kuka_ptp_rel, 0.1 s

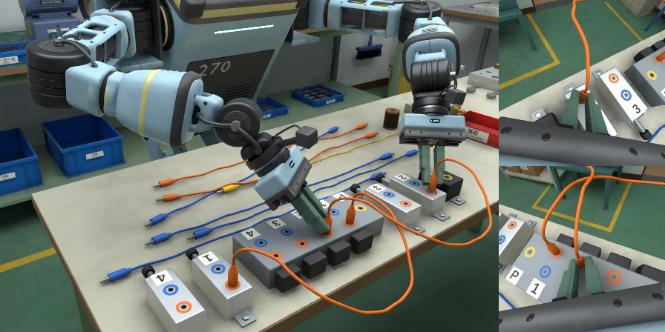R joints 119 46 -98 92 75 -39 19, 671 -189 858, 57 39 -73, 58 -82 1, 12. L joints 122 30 -100 84 78 -38 19, 686 77 863, 51 -45 -73, -67 -75 -1, 12. Torso joints 340. Base. Camera 1092 -629 1274, -72 51 -47, 57 82 1

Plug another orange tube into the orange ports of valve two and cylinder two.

R: PTP_REL {A1 -0.30, A2 -0.11, A3 -0.03, A4 -0.16, A5 -0.14, A6 0.21, A7 0.08}
R: GRIP(0.0)
L: PTP_REL {A1 -0.21, A2 -0.05, A3 -0.05, A4 -0.13, A5 -0.11, A6 0.17, A7 -0.03}
L: GRIP(0.5)
